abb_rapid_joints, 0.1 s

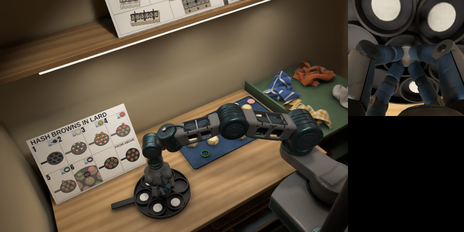R joints -4 -62 64 47 0 69 22, 436 500 39, 0 0 -100, 71 71 0, 16, tips 0 -18 157, 19 0 158, 0 18 158, -17 0 158. Torso joints 578. Base. Camera -227 685 1024, 69 -30 -66, -47 -88 -9
MoveAbsJ [-4.2,-62.4,64.3,47.1,0.0,68.9,21.6], vmax, fine, tool0;
g_MoveTo 16.5;
Set_thumb [0.0,-17.6,157.5];
Set_index [19.0,0.0,157.9];
Set_middle [0.0,17.9,157.5];
Set_ring [-17.0,0.0,157.8];
Set_torso [577.9];
Set_base [0.0,0.0,0.0];

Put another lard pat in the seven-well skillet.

MoveAbsJ [-3.9,-62.7,64.6,47.4,-0.1,68.0,21.6], vmax, fine, tool0;
g_MoveTo 1.6;
Set_thumb [0.0,-13.2,155.3];
Set_index [10.9,0.0,154.2];
Set_middle [0.0,11.4,154.0];
Set_ring [-10.5,0.0,154.3];
